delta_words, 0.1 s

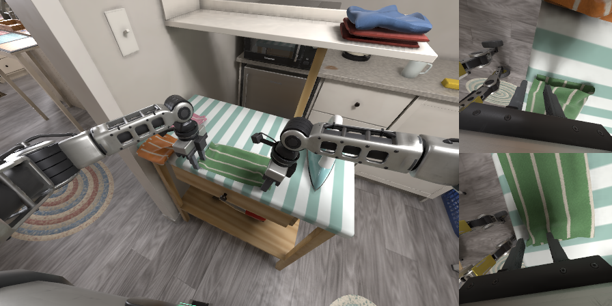R 119 469 292, -16 99 2, 43 5 90, 44. L -105 469 372, 14 99 -6, 42 0 91, 33. Base. Head 9 49. Camera 1354, 0 75 66, 100 0 0

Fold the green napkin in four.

R left 1 up 13 near 3 tipaway 0 open 7 L left 1 up 13 near 1 tipaway 0 open 7 B500500500
